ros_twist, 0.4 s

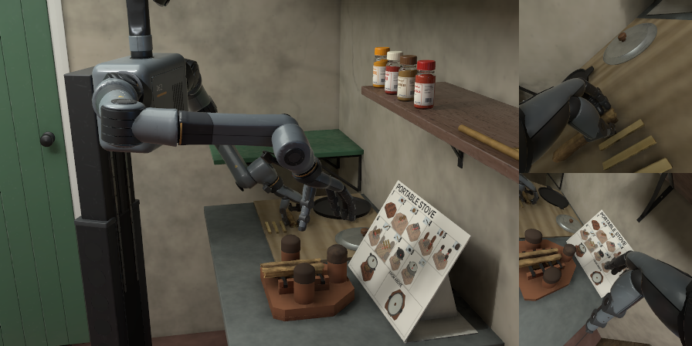R 630 -292 315, 0 0 -100, 58 81 0, 96, tips 17 -13 122, 29 106 123, 6 107 125, -18 107 121. L 399 347 32, 0 1 -100, -90 -43 -1, 28, tips 17 -25 123, 26 -69 125, 6 -69 125, -13 -40 67. Base. Camera 888 -1569 845, -29 91 -31, 96 29 -3

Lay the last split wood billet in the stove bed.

right_twist: {linear: {x: 0.000, y: 0.000, z: 0.000}, angular: {x: 0.00, y: 0.00, z: 0.00}}
right_gripper: {position: 0.096}
right_thumb: {thumb_x: 0.000, thumb_y: 0.000, thumb_z: 0.000}
right_index: {index_x: 0.000, index_y: 0.000, index_z: 0.000}
right_middle: {middle_x: 0.000, middle_y: 0.000, middle_z: 0.000}
right_ring: {ring_x: 0.000, ring_y: 0.000, ring_z: 0.000}
left_twist: {linear: {x: 0.000, y: 0.000, z: -0.005}, angular: {x: 0.00, y: 0.00, z: 0.00}}
left_gripper: {position: 0.025}
left_thumb: {thumb_x: 0.000, thumb_y: -0.008, thumb_z: 0.000}
left_index: {index_x: 0.000, index_y: 0.005, index_z: 0.000}
left_middle: {middle_x: 0.000, middle_y: 0.005, middle_z: 0.000}
left_ring: {ring_x: 0.000, ring_y: 0.000, ring_z: 0.000}
cmd_vel: {linear: {x: 0.000, y: 0.000}, angular: {z: 0.000}}
